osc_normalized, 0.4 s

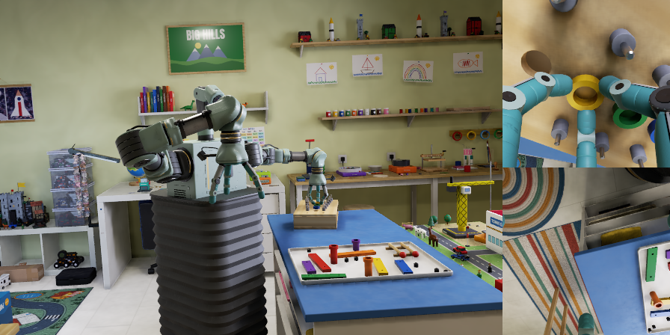R 443 -274 332, 0 0 -100, 0 100 0, 142, tips 0 -82 147, 71 41 147, -71 41 147. L -7 775 92, -3 0 -100, 100 2 -3, 27, tips 0 21 146, 19 -11 146, -19 -11 146. Base. Camera 1398 -1209 557, -68 72 -11, 73 68 -5

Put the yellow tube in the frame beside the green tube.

[0.000, 0.000, 0.000, 0.000, 0.000, 0.000, -1.00, 0.000, 0.000, 0.000, 0.000, 0.000, 0.000, 0.000, 0.000, 0.000, 0.000, 0.000, 0.000, 0.000, 0.000, 0.000, 0.54, 0.000, 0.057, 0.016, 0.075, -0.048, 0.028, -0.064, -0.035, 0.020, 0.000, 0.000, 0.000]
